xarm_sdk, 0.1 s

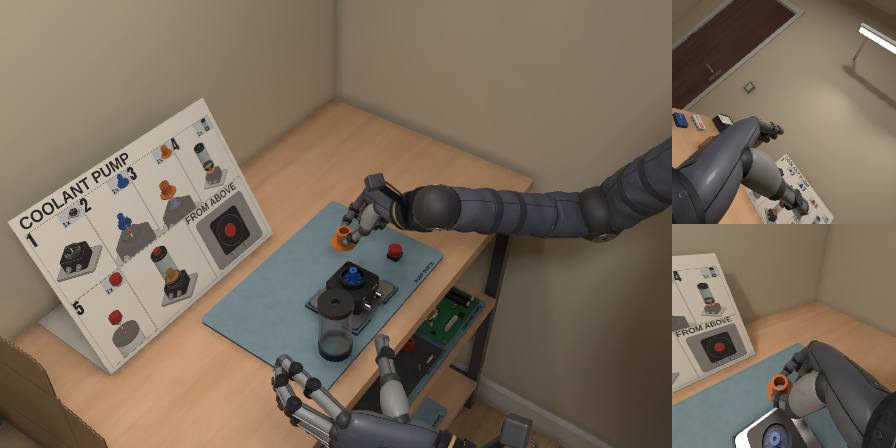R 618 -256 965, 58 17 -80, 29 -96 1, 11, tips 15 29 124, 16 64 125, 7 45 63, -10 42 56, -22 41 51. L 532 206 1227, 60 -79 12, -77 -61 -19, 96, tips 15 12 123, 21 -106 124, 4 -106 125, -13 -107 122, -28 -104 102. Camera 426 673 1860, 16 -72 -68, -97 -23 0
right.set_servo_cartesian([618.3, -256.1, 965.0, 179.4, -37.2, 17.0])
right.set_gripper_position(98)
right.move_thumb(15.0, 28.7, 124.1)
right.move_index(15.5, 64.5, 125.2)
right.move_middle(6.7, 45.2, 62.6)
right.move_ring(-10.3, 42.1, 56.3)
right.move_little(-21.6, 41.4, 51.2)
left.set_servo_cartesian([531.9, 206.0, 1227.0, -59.4, -76.9, -172.9])
left.set_gripper_position(850)
left.move_thumb(15.0, 12.0, 123.1)
left.move_index(21.1, -105.6, 124.2)
left.move_middle(4.0, -106.2, 125.3)
left.move_ring(-12.6, -106.9, 121.5)
left.move_little(-28.1, -104.4, 102.2)

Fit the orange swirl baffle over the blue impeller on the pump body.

right.set_servo_cartesian([600.1, -222.1, 978.2, 179.5, -37.1, 17.7])
right.set_gripper_position(0)
right.move_thumb(15.8, 35.8, 122.7)
right.move_index(16.5, 57.1, 123.3)
right.move_middle(6.7, 44.9, 62.9)
right.move_ring(-10.1, 42.1, 56.3)
right.move_little(-21.1, 41.1, 51.7)
left.set_servo_cartesian([531.9, 206.1, 1226.9, -59.4, -76.9, -172.8])
